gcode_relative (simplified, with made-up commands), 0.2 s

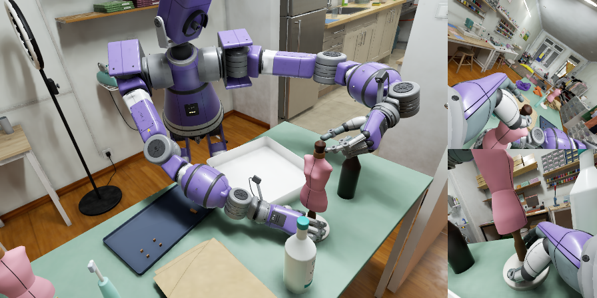R 544 296 27, -20 79 -58, 87 41 26, 61, tips 22 10 124, 21 86 125, 4 87 125, -10 88 121. L 551 313 298, -25 -90 -36, -96 27 0, 21, tips 15 -22 124, 15 -72 125, 7 -43 74, -10 -40 66. Base. Camera 1062 21 661, -83 7 -55, 15 99 -9

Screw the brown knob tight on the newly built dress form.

T1 G91 G1 X0.0 Y0.0 Z0.0 A0.0 B0.0 C0.0 S63.1
T2 G91 G1 X1.6 Y10.8 Z5.0 A1.6 B-0.5 C2.8 S21.0
